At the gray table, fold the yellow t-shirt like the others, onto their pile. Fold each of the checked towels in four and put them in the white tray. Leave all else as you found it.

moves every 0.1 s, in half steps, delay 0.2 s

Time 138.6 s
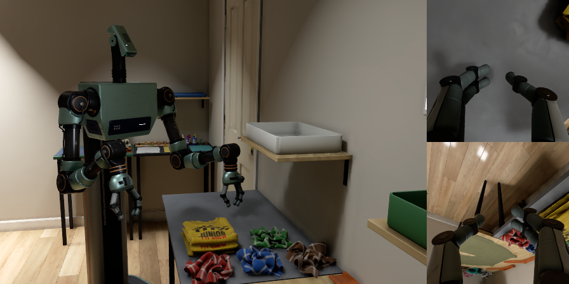C510 R423624572524595480565500576042t500470645i512529647m488529646e354609623 L521642657506599492418500442024t500521646i512480647m488480647e459605712

hold
L498498501
B501500501
B507498504
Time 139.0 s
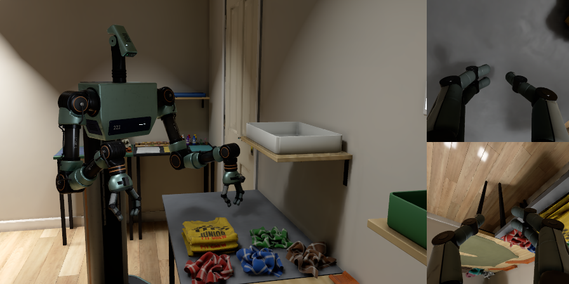C510 R422624572523595480566500575042t500470645i512529647m488529646e353609624 L521642658507600494420502440024t500521646i512480647m488480647e459605712

B518494511
B532489520
B544486527
B553484533
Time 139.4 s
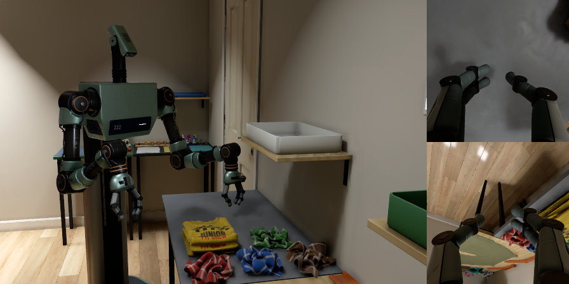C510 R425623571524595480565500576042t500470645i512529647m488529646e356609621 L523642659507600494421502439024t500521646i512480647m488480647e460605710

B560482537
B562481539
B562481539
B558483537
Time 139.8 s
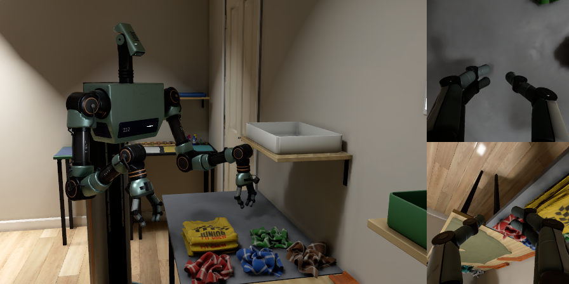C510 R448624556525595483558499582042t500470645i512529647m488529646e374609600 L537642652508600495426502432024t500521646i512480647m488480647e470605699

B551485532
B540487526
B528491519
B515495510
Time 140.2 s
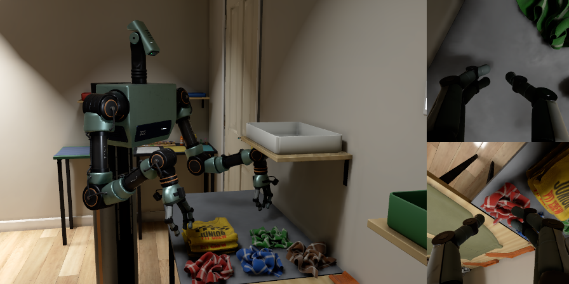C510 R477624542527595486549499587042t500470645i512529647m488529646e398609579 L555643647508600496434502425024t500521646i512480647m488480647e483605688

hold
hold
hold
hold
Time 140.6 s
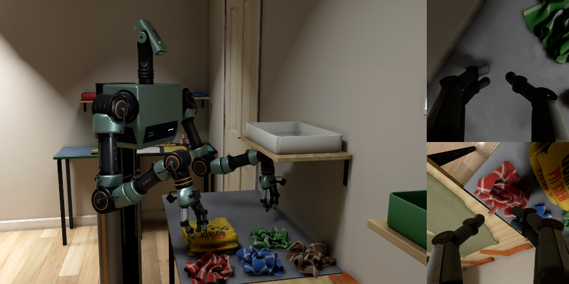C510 R486624539527595487545500589042t500470645i512529647m488529646e406609572 L561642647508600496437502423024t500521646i512480647m488480647e487605684

R504500498
hold
hold
hold
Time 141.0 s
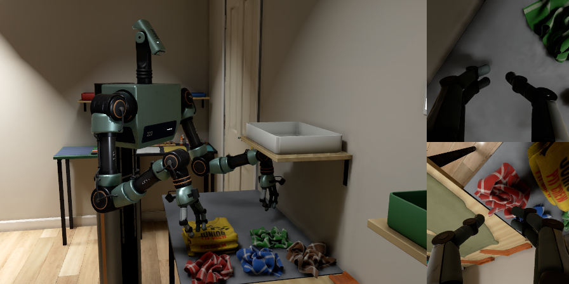C510 R485624539528595486546500589042t500470645i512529647m488529646e406609572 L561642647508600496437502423024t500521646i512480647m488480647e487605684

hold
hold
L507504486
L515510471503498501500
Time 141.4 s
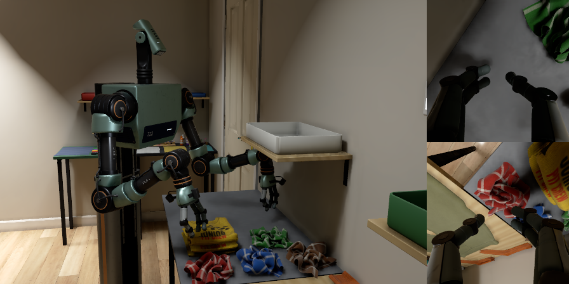C510 R485624539528595486546500589042t500470645i512529647m488529646e406609572 L561642647508600496437502423024t500521646i512480647m488480647e487605684

L517512461
L517512461503498501500
L513510463503500501500
L514508465503500501500
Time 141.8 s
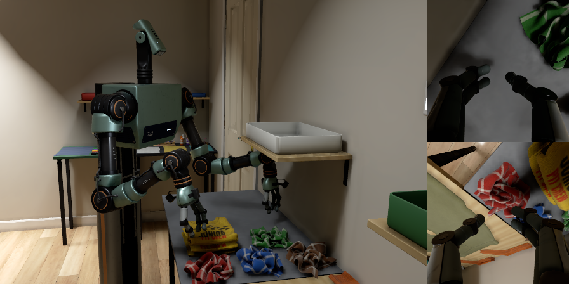C510 R486624539527595486546500589042t500470645i512529647m488529646e406609572 L563644642508600497437503422024t500521646i512480647m488480647e489603679

L513508463501500502500
L512506461501498502500
L514506460
L514504460501500502500
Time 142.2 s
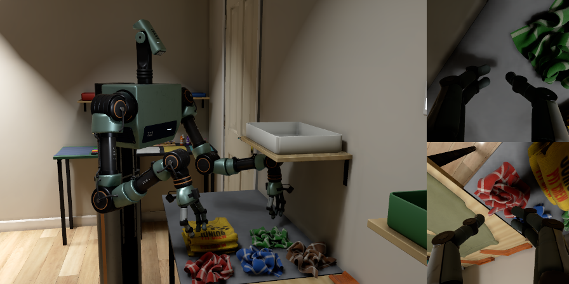C510 R486624539527595486546500589042t500470645i512529647m488529646e406609572 L566647634506600499438503422024t500521646i512480647m488480647e493600671

L512504459
L510502460501500502500
L510502460
L510500464501500502500
